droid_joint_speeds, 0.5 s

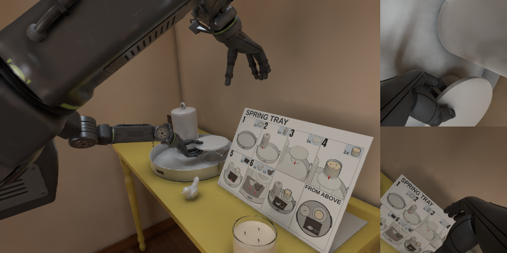R joints 125 21 -110 93 -94 69 -106, 568 -29 415, 0 0 -100, 100 0 0, 81, tips 13 -10 103, 18 89 104, 3 90 105, -11 90 102, -24 88 86. L joints 29 40 -33 61 68 -26 145, 668 374 73, 94 -34 -2, -4 -16 99, 8, tips 13 -27 105, 24 -48 104, 3 -47 104, -11 -46 102, -24 -47 92. Torso joints 776. Base. Camera 139 -510 517, 46 83 -32, 86 -51 -10

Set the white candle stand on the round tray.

[0.00, 0.00, 0.00, 0.00, 0.00, 0.00, 0.00, 0.00, 0.000, 0.000, 0.000, 0.000, 0.000, 0.000, 0.000, 0.000, 0.000, 0.000, 0.000, 0.000, 0.000, 0.000, 0.000, 0.00, 0.00, 0.00, 0.00, 0.00, 0.00, 0.00, 0.62, 0.000, 0.022, 0.000, -0.008, -0.031, 0.004, 0.001, -0.022, 0.003, 0.001, -0.022, 0.000, 0.000, -0.022, 0.000, 0.000, 0.000, 0.000, 0.000]
